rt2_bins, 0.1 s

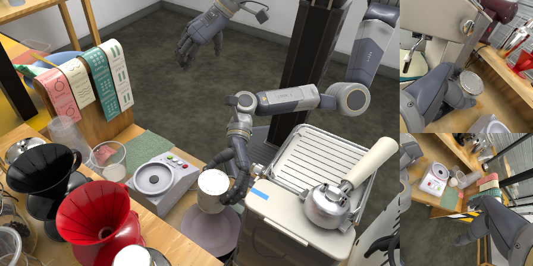R 466 -152 283, -11 -23 -97, 94 -34 -3, 96, tips 15 -9 124, 21 102 125, 4 102 125, -13 102 121, -28 102 103. L 712 57 134, 88 -26 -41, -29 -96 -1, 66, tips 14 -8 125, 20 -89 126, 3 -89 125, -13 -88 122, -28 -85 109. Camera 1044 254 706, -57 -41 -71, -58 81 0

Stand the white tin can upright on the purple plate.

0 128 128 128 128 128 128 0 128 128 128 128 128 128 128 128 128 128 128 128 128 128 128 137 132 124 128 126 135 119 128 128 128 128 128 128 128 128 128 128 128 128 128 128 128
